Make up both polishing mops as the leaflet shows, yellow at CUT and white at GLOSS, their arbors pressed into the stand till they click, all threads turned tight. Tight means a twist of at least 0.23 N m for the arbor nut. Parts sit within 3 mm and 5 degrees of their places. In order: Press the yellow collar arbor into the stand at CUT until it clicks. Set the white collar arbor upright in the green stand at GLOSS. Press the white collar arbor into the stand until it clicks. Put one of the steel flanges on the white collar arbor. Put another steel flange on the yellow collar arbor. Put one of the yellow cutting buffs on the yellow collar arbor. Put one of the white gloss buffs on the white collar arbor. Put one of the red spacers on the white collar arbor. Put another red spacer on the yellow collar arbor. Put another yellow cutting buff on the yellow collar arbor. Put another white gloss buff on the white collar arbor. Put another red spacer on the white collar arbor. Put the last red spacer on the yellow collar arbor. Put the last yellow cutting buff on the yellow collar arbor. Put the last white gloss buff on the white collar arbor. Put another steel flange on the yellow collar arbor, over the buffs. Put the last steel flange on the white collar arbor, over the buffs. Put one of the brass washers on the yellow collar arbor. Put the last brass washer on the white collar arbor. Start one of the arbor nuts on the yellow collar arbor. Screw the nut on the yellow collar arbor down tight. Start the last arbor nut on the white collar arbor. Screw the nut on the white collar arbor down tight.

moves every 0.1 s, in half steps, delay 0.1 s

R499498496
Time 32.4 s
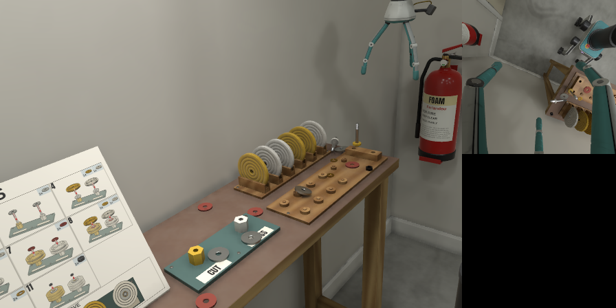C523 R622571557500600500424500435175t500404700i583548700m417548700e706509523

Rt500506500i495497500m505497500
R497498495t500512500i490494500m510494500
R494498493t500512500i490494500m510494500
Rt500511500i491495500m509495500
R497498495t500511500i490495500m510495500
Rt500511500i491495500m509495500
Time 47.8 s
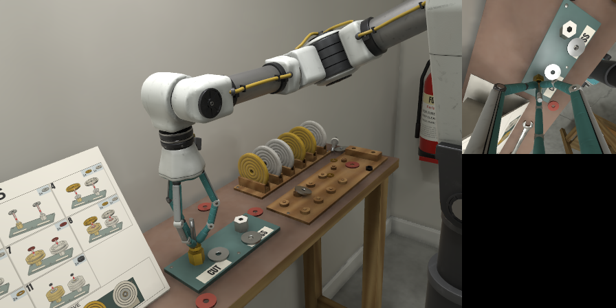C523 R472610415500600500571500429005t500491699i507504699m492504699e550538462

hold
hold
R500506498t500512496i484491493m517490492
R500514498i483491493m518490492
R500518498
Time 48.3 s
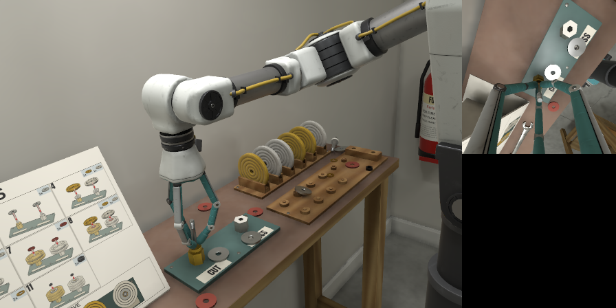C523 R472611415500600500571500429005t500491699i507504699m492504699e551538462

R502518498
R502520498
R502524498
R502526498
R502526498
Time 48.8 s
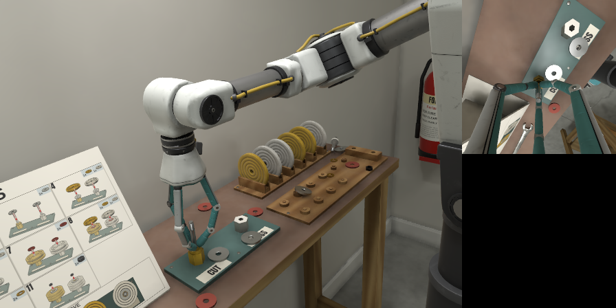C523 R472612415499600500571500429004t500491699i507504699m493504699e551539462

hold
hold
R502514498
R502506498
R502500498
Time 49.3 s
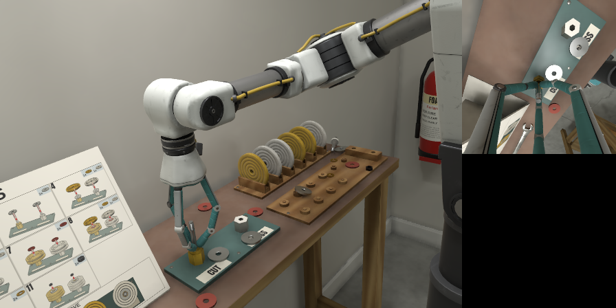C523 R472613415499600500571500429004t500491699i507504699m493504698e550539462

R502496498
R502494498
R502492498
R502492498t500513495
hold
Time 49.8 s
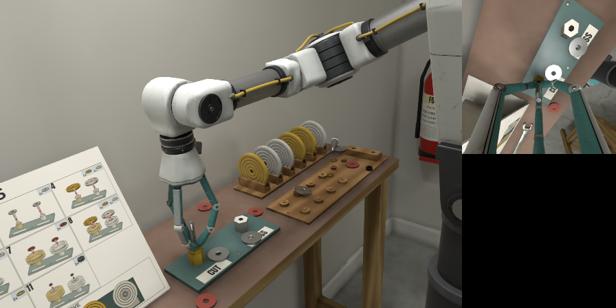C523 R472612415500600500571500429005t500491699i507504699m492504699e551539462

hold
R501496496t500507498i491495497m509495497
Rt500499500i500499500m501500500
Ri501500500m499500500
R500492498t500501500i499500500m500500499
R495474505502504500500t500501499i500500499
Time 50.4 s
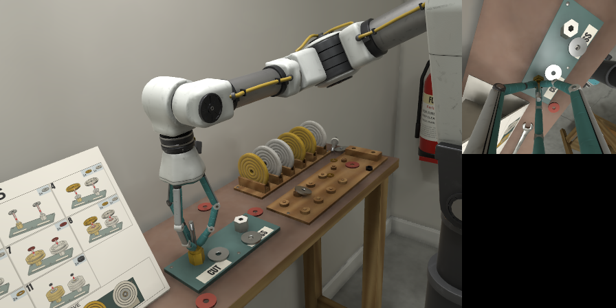C523 R472612415500600500571500429008t500489699i509504700m491504700e551539462

R487448517502510500500t500500499i500501499m499501499
R484416538502520502500t500492500i507504499m494504500
R486394565502532502500t500487501i513508500m488507500
R499388588503544503500i511507500m489507500
R516392605503552503500i505504500m495504500e533452562
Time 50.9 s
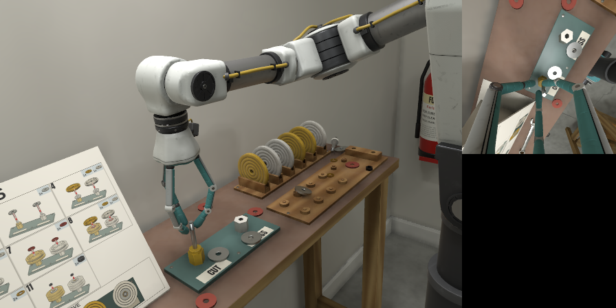C523 R469599422499600501562501422029t500479700i518510699m482510699e550532467

R532404616503558503500m500501500e549440579
R546416623505560503500i499500500m502499500e562442582
R557430626503562505500e575444586
R566442629503564505500e585444585
R574452629503566505500e596454581
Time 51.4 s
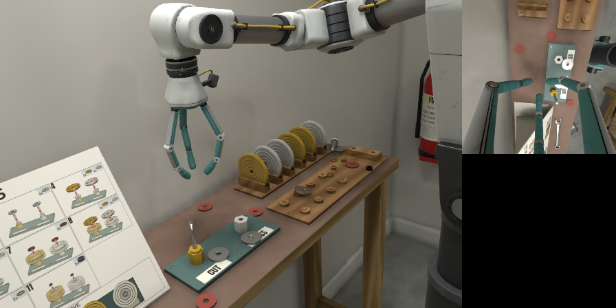C523 R476582446497600504527504404034t500477700i520512699m480512699e563521483

R578458628503566505500
R582466627503566505500
R584472627501566506500
R588480626502566508500
R590484625502566508500
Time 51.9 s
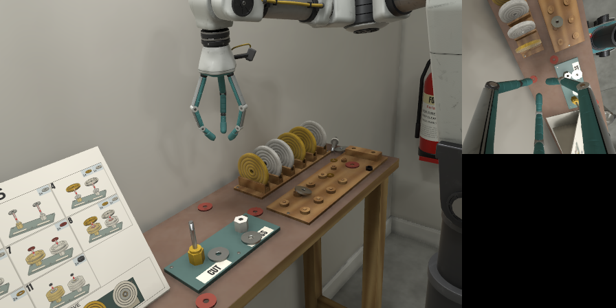C523 R490575470495600507486506401034t500477700i520512699m480512699e580517494

R593490622502566508500
R595494622502566508500
R599502621502564508500
R601506619502564510500
R602510616500564510500e621500510
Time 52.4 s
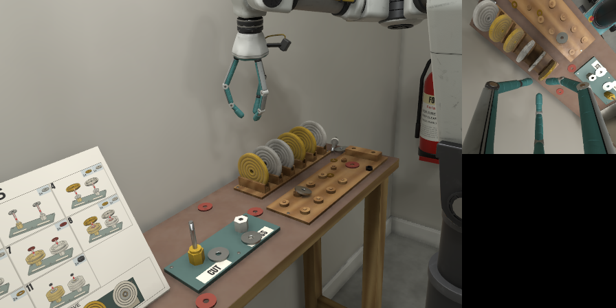C523 R511573498493599511440504420034t500477700i520512699m480512699e608519501

R602514616500566510500e618498504
R604518614500566510500
R605526612501564512500
R606532607501564512500
R608538605499564513500
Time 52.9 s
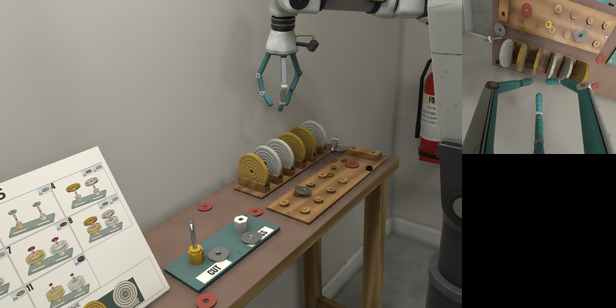C523 R529577519491599514413499450034t500477700i520512699m480512699e626519501

R609544600499564513500
R610554596499562513500
R610564588499560513500
R610574578499560515500
R607586566499558515500
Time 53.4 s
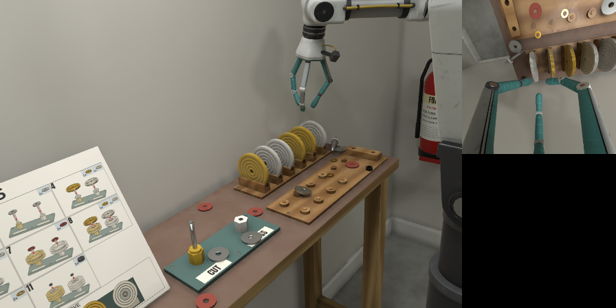C523 R551586540489598517401490492034t500477700i520512699m480512699e645520497

R606598552499554513500
R597612529498548511500
R585618512500538508500
R555602500499526506500
R528574498501514504500
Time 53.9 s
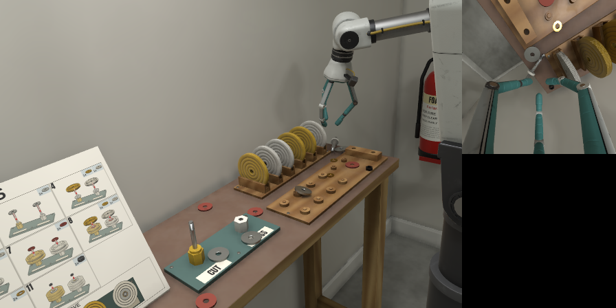C523 R572609550487597520406482529034t500477700i520512699m480512699e660523490

R510540498
R502518498
hold
hold
hold
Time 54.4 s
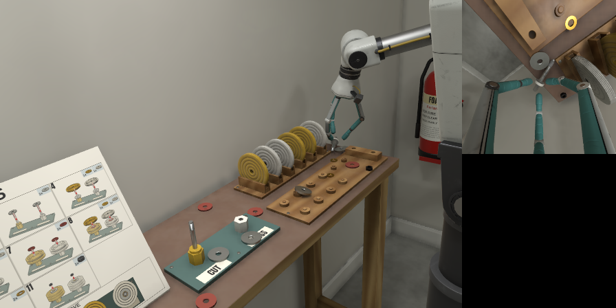C523 R574617550487597521408480533034t500477700i520512699m480512699e661525489

hold
hold
hold
R497494497
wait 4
R494508501496502491500
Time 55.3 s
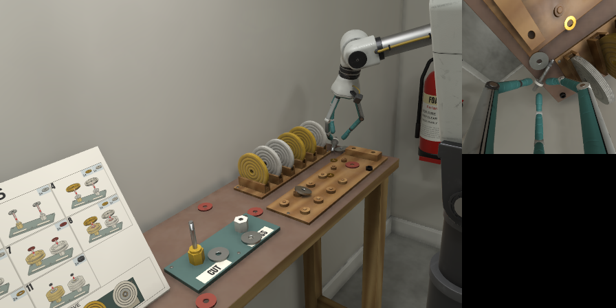C523 R574616550487597521408480533034t500477700i520512699m480512699e660525489

R488518503490502482500
R486524503
R490522502
R498514500499500494500
R502508500t500503500i498499500m502499500
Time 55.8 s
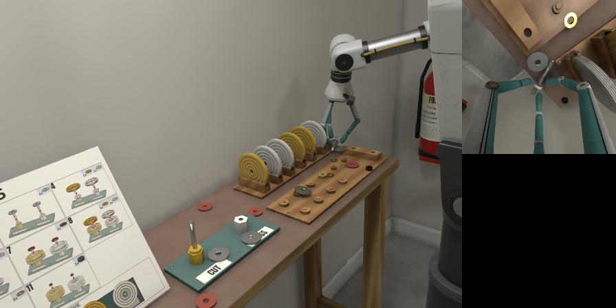C523 R573620551495599516407489535034t500477700i520512699m480512699e653528491

R500506500t500506500i497497500m504498500
Ri497497500m504498500
Rt500506500i496498500m504498500
Rt500500499i496498500m504497500
Ri496498500m504497500
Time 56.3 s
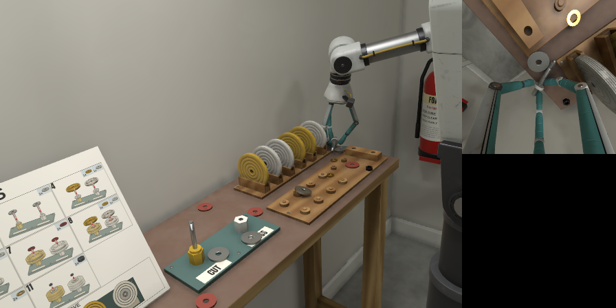C523 R573622551496599516407490534024t500482700i516510699m484510700e652529491

Ri501500500m504496500
R499498496m504497500
Rt500499500m505496500
R501492496m505496499
R501484496m506496499
